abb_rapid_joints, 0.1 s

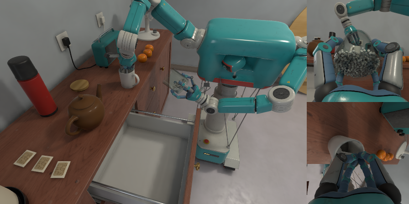R joints -19 139 10 93 -60 98 26, 332 -557 333, -47 -32 -82, -86 39 34, 0, tips 0 -6 122, 9 0 125, 0 8 124, -8 0 123. L joints 80 -4 -95 72 -101 -52 -49, 326 -292 274, 0 -86 52, -66 39 65, 81, tips 0 47 123, 50 0 123, 0 -48 123, -46 0 123. Torso joints 252. Camera 1022 -207 770, -71 -22 -67, -28 96 -2
T_ROB_R: MoveAbsJ [-19.3,138.8,10.1,93.4,-60.2,98.1,25.8], vmax, fine, tool0;
T_ROB_R: g_MoveTo 0.5;
T_ROB_R: Set_thumb [0.0,-6.3,121.7];
T_ROB_R: Set_index [8.7,0.0,124.5];
T_ROB_R: Set_middle [0.0,7.6,124.4];
T_ROB_R: Set_ring [-8.1,0.0,123.0];
T_ROB_L: MoveAbsJ [79.6,-4.1,-94.9,71.7,-100.9,-52.0,-49.5], vmax, fine, tool0;
T_ROB_L: g_MoveTo 81.3;
T_ROB_L: Set_thumb [0.0,46.6,122.7];
T_ROB_L: Set_index [50.1,0.0,122.8];
T_ROB_L: Set_middle [0.0,-48.0,122.8];
T_ROB_L: Set_ring [-45.7,0.0,122.8];
Set_torso [251.6];

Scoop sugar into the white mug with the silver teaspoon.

T_ROB_R: MoveAbsJ [-19.9,138.9,10.3,93.2,-60.1,97.9,25.8], vmax, fine, tool0;
T_ROB_R: g_MoveTo 0.0;
T_ROB_R: Set_thumb [0.0,-4.2,119.8];
T_ROB_R: Set_index [0.5,0.0,120.4];
T_ROB_R: Set_middle [0.0,-0.4,120.1];
T_ROB_R: Set_ring [-3.7,0.0,120.8];
T_ROB_L: MoveAbsJ [79.6,-4.1,-94.9,71.7,-100.8,-52.0,-49.5], vmax, fine, tool0;
T_ROB_L: g_MoveTo 66.5;
T_ROB_L: Set_thumb [0.0,16.9,114.9];
T_ROB_L: Set_index [7.2,0.0,109.9];
T_ROB_L: Set_middle [0.0,-5.0,108.8];
T_ROB_L: Set_ring [-3.8,0.0,107.8];
